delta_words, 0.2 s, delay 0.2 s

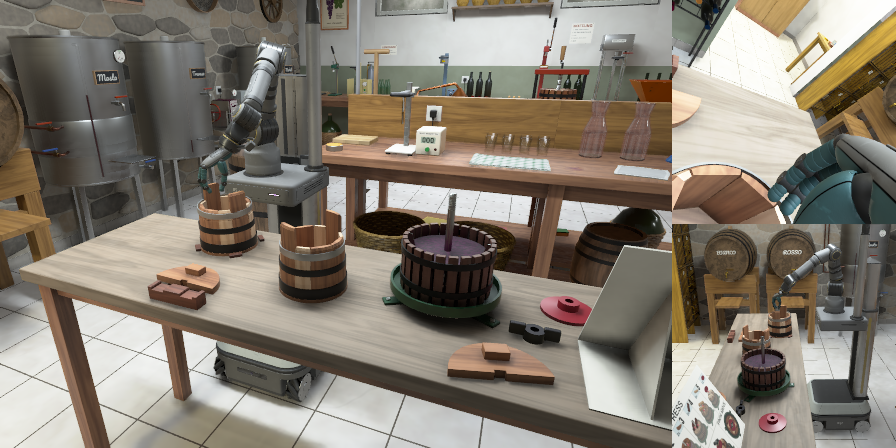R -342 338 1161, 0 100 0, -93 0 -36, 20, tips 13 23 105, 18 56 106, 3 56 106. Base. Camera 514, 0 36 93, 100 0 0

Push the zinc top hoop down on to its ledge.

R right 72 down 5 away 28 tipaway 0 close 1t501500500i500499500m500500500 B500500500
